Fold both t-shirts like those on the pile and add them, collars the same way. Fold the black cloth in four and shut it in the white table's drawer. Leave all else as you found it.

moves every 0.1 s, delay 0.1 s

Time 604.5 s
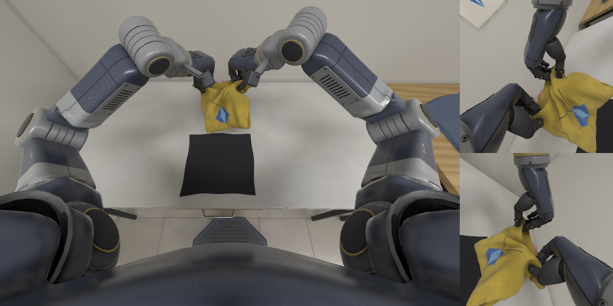C560 R505585358498597526424481562003t521542623i515562626m504559625r488554622l473555609e591572306 L479585356497597526448521417002t512469623i521452625m503452626r488453622l473451610e396575301 E500560

B526537500
B525536500
B519527500
B509513500
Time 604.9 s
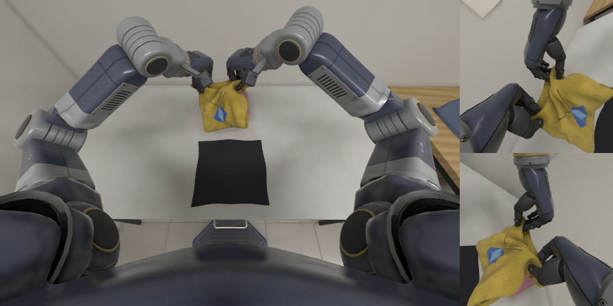C560 R505586357498597525423483562003t521542623i515562626m504559625r488554622l473555609e595572304 L479586355498597525449521417002t512469623i521452625m503452626r488453622l473451610e400575298 E500560

Rm500492496
hold
L501499498500499500500
Rm501492497
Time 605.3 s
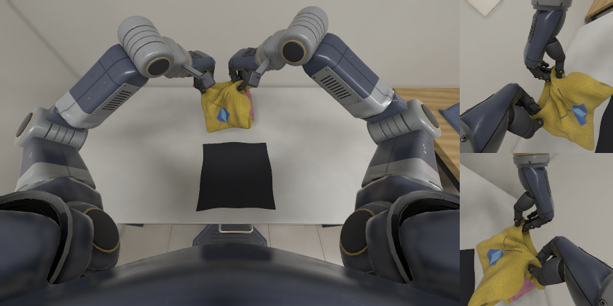C560 R506585357498597526423481562003t521542623i515562626m503558624r488553622l473555609e594572304 L479585354498597526448521417002t512469623i521452625m503452626r488453622l473451610e398575300 E500560

hold
hold
hold
Rr500499500
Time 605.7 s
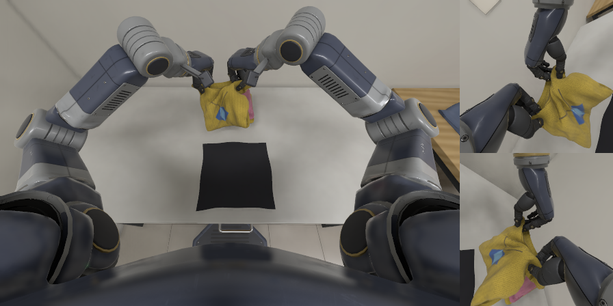C560 R505586357498597526423482562003t521542623i515562626m503558625r488553622l473555609e595572304 L479585355498597525449521416002t512469623i521452625m503452626r488453622l473451610e399575298 E500560

hold
R500500499
hold
hold
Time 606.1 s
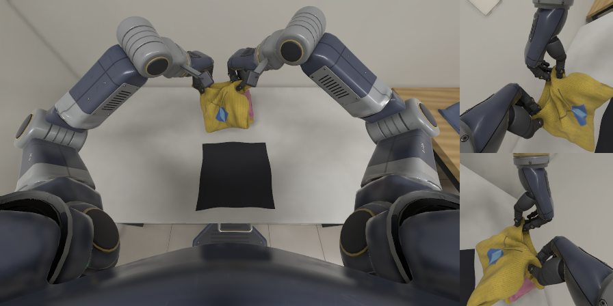C560 R505585357498597526423482562003t521542623i515562626m503558625r488553622l473555609e594572304 L479585355498597525449521416002t512469623i521452625m503452626r488453622l473451610e399575299 E500560

hold
hold
hold
hold
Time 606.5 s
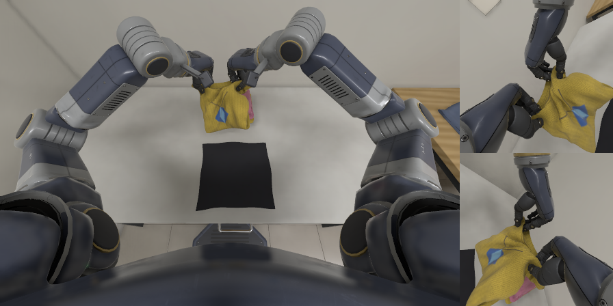C560 R505585357498597526423482562003t521542623i515562626m503558625r488553622l473555609e594572304 L479585355498597525449521416002t512469623i521452625m503452626r488453622l473451610e399575299 E500560

hold
hold
hold
hold
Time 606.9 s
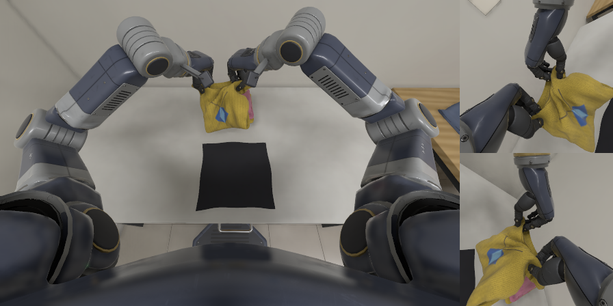C560 R505585357498597526423482562003t521542623i515562626m503558625r488553622l473555609e594572304 L479585355498597525449521416002t512469623i521452625m503452626r488453622l473451610e399575299 E500560

hold
hold
hold
hold
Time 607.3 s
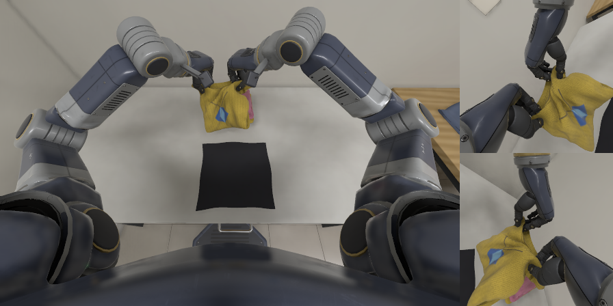C560 R505585357498597526423482562003t521542623i515562626m503558625r488553622l473555609e594572304 L479585355498597525449521416002t512469623i521452625m503452626r488453622l473451610e399575299 E500560

hold
hold
hold
hold
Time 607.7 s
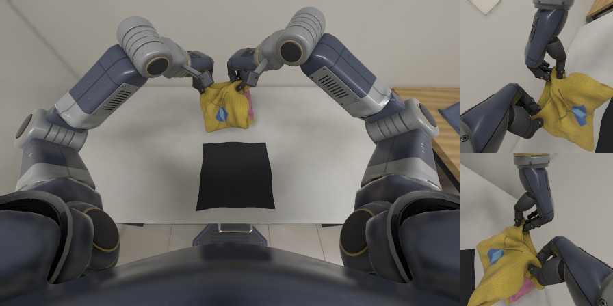C560 R505585357498597526423482562003t521542623i515562626m503558625r488553622l473555609e594572304 L479585355498597525449521416002t512469623i521452625m503452626r488453622l473451610e399575299 E500560

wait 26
R504500509 L503501509
R507501520 L505503520
R508503524 L506503524500501500500
R507503524 L506503524
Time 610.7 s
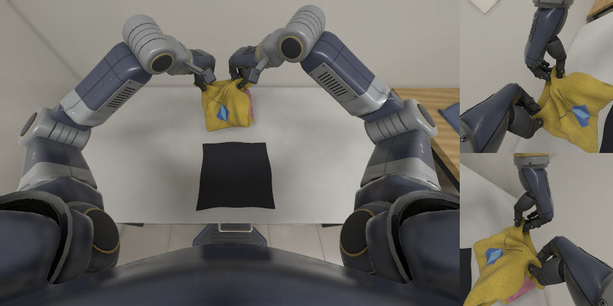C560 R507586362498597526423482562003t521542623i515562626m503558625r488553622l473555609e593573305 L480586360498597525449521416002t512469623i521452625m503452626r488453622l473451610e401575301 E500560

R507502523 L506503524
R507502523 L506502523e511498508
R507502523 L506502523e511496508
R507502523501501500500 L506502524e511495508
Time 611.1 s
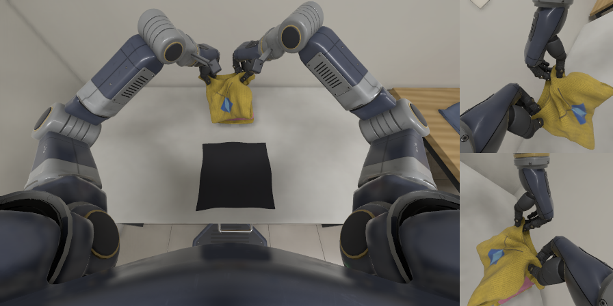C560 R509588372498597525423482562003t521542623i515562626m503558625r488553622l473555609e591574306 L483587370498597525448521417002t512469623i521452625m503452626r488453622l473451610e406575304 E500560

R507502523 L506503524501501500500e513499508
R506503523 L506503523e514500508
R504506518501501500500 L504506519e510502505
R502509513 L501510514502500500500e505503502
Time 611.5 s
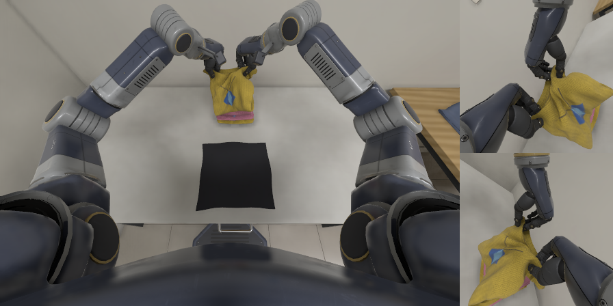C560 R512589383498597526424482562003t521542623i515562626m503558625r488553622l473555609e588573308 L485589381498597525448521417002t512469623i521452625m503452626r488453622l473451610e411574307 E500560

R501511511502501500500 L500512512e505507501
R501511511 L500512512502500500500e505507501
R501511512502501500500 L501511512502501500500
R501512512502501500500 L500512512502501500500
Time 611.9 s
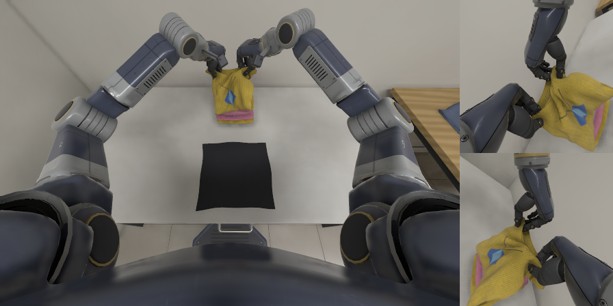C560 R513594389498596527424481562003t521542623i515562626m503558625r488553622l473555609e586575308 L486594388499596527447522418002t512469623i521452625m503452626r488453622l473451610e413576308 E500560

R501513512503500500500 L500513512503500500500
R501514513503500500500 L500514513504500500500
R500514513503500500500e493505502 L499515514504500501500
R500514513504500500500e494504502 L499515513503500501500
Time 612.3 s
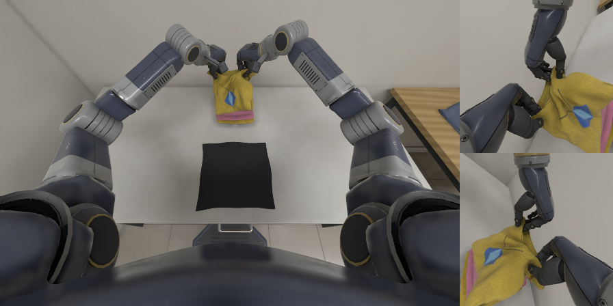C560 R513601396498595531424478562003t521542623i515562626m503558625r488553622l473555609e583579309 L486600395499595532446526420002t512469623i521452625m503451626r488453622l473451610e416580308 E500560

R501514513504500500500 L499515513503500500500
R501513512503501500500 L500514512503500500500
R500507507 L499508507502499500500
R500502501501500500500t499528485 L499502502
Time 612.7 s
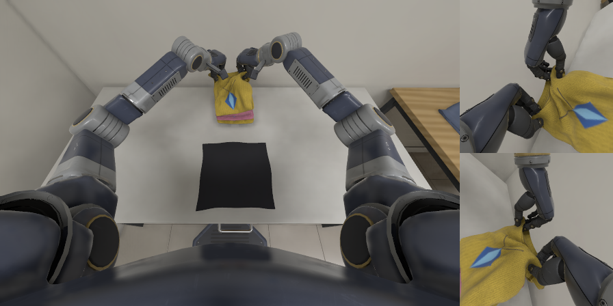C560 R513606402498594535425476561003t521543623i515562626m503558625r488553622l473555609e581581309 L486606400498594535446528421002t512469623i521452625m503451626r488453622l473451610e418582308 E500560

L499499499501500500500
hold
Ri505475491
hold
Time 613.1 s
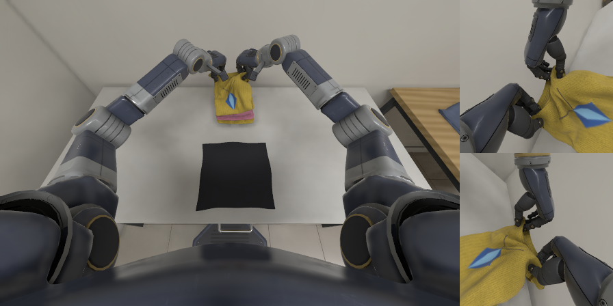C560 R513607402498593536424475561003t522543622i516563626m503558625r488553622l473555609e581581309 L486607401498593536447529421002t512469623i521452625m503451626r488453622l473451610e418582308 E500560

Rm501491496l500499500
Rt494530485r500499500
Ri488478491
Rm500493497l500499500
